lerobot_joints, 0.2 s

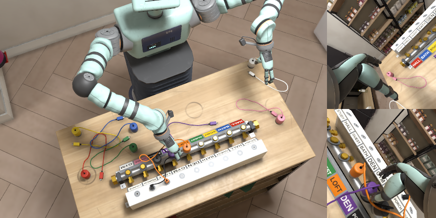R joints 120 59 -115 101 -113 47 -131, 572 -141 142, 1 -2 -100, 97 25 1, 54, tips 12 6 105, 20 72 106, 5 73 105. L joints 108 101 -75 123 117 -88 74, 441 308 279, 0 0 -100, -100 0 0, 81, tips 13 10 103, 18 -89 104, 3 -90 105. Torso joints 256. Base. Camera 970 -275 1572, -38 11 -92, 37 93 -4
{"right_j1.pos": 119.8, "right_j2.pos": 58.6, "right_j3.pos": -114.8, "right_j4.pos": 101.2, "right_j5.pos": -113.1, "right_j6.pos": 46.8, "right_j7.pos": -130.8, "right_grip.pos": 66, "right_thumb_x.pos": 12.5, "right_thumb_y.pos": 6.4, "right_thumb_z.pos": 104.6, "right_index_x.pos": 19.9, "right_index_y.pos": 72.5, "right_index_z.pos": 105.5, "right_middle_x.pos": 5.3, "right_middle_y.pos": 72.6, "right_middle_z.pos": 105.3, "left_j1.pos": 107.5, "left_j2.pos": 101.1, "left_j3.pos": -75.1, "left_j4.pos": 122.6, "left_j5.pos": 116.8, "left_j6.pos": -87.5, "left_j7.pos": 74.4, "left_grip.pos": 100, "left_thumb_x.pos": 12.7, "left_thumb_y.pos": 10.3, "left_thumb_z.pos": 103.3, "left_index_x.pos": 17.8, "left_index_y.pos": -89.0, "left_index_z.pos": 104.3, "left_middle_x.pos": 3.4, "left_middle_y.pos": -89.5, "left_middle_z.pos": 105.3, "t1.pos": 255.9, "forward.pos": 0.0, "left.pos": 0.0, "turn_left.pos": 0.0}

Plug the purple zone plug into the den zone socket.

{"right_j1.pos": 122.1, "right_j2.pos": 59.3, "right_j3.pos": -114.0, "right_j4.pos": 100.4, "right_j5.pos": -109.0, "right_j6.pos": 48.9, "right_j7.pos": -135.1, "right_grip.pos": 67, "right_thumb_x.pos": 12.3, "right_thumb_y.pos": 5.5, "right_thumb_z.pos": 104.6, "right_index_x.pos": 19.9, "right_index_y.pos": 72.4, "right_index_z.pos": 105.5, "right_middle_x.pos": 4.9, "right_middle_y.pos": 72.7, "right_middle_z.pos": 105.2, "left_j1.pos": 107.5, "left_j2.pos": 101.0, "left_j3.pos": -75.1, "left_j4.pos": 122.5, "left_j5.pos": 116.7, "left_j6.pos": -87.5, "left_j7.pos": 74.4, "left_grip.pos": 100, "left_thumb_x.pos": 12.7, "left_thumb_y.pos": 10.3, "left_thumb_z.pos": 103.3, "left_index_x.pos": 17.8, "left_index_y.pos": -89.0, "left_index_z.pos": 104.3, "left_middle_x.pos": 3.4, "left_middle_y.pos": -89.5, "left_middle_z.pos": 105.3, "t1.pos": 255.8, "forward.pos": -0.1, "left.pos": -0.1, "turn_left.pos": 0.0}
